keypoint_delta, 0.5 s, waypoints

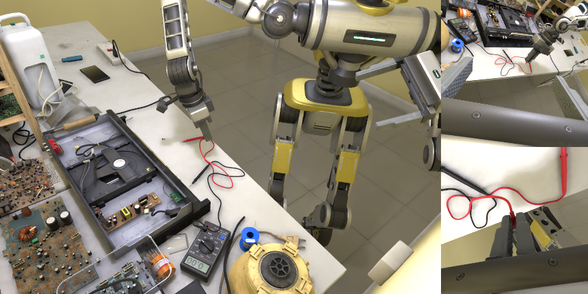R -12 536 643, 32 95 -2, -30 12 95, 7. L 315 295 486, -90 43 4, -12 -36 93, 110. Camera 610, 3 67 74, 100 -5 0

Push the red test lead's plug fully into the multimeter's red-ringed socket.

R536490442478503478504499466 L500500500
